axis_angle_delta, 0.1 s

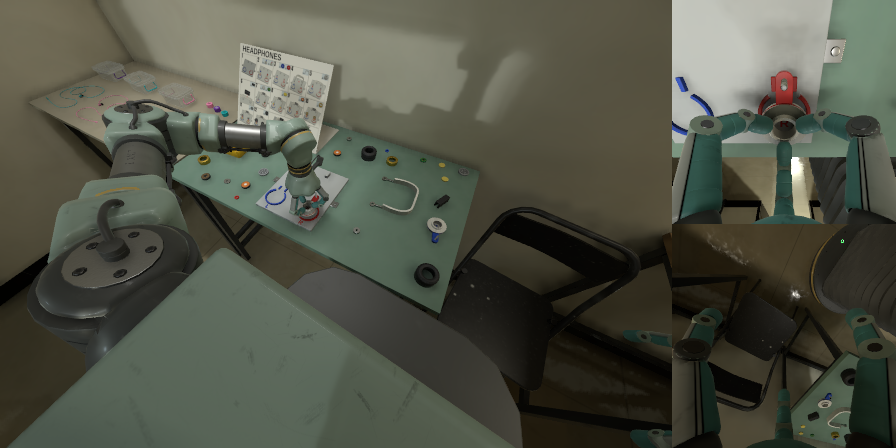R 314 -368 195, 0 0 -100, 0 100 0, 142, tips 0 -82 147, 71 41 147, -71 41 147. L 402 352 42, 0 0 -100, 55 -83 0, 28, tips 0 23 132, 19 -11 132, -18 -10 132. Base. Head 33 55. Camera 85 39 585, 47 31 -82, 54 -84 0

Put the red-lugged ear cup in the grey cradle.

right position: 0.0 0.0 0.0; rotation: 0.99 -0.11 0.08 0.1
left position: 0.0 -0.1 -1.0; rotation: -0.19 -0.98 -0.02 0.1; gripper: 1.3; thumb: 0.0 -0.9 -0.5; index: -1.2 0.7 -0.8; middle: 1.2 0.7 -0.8
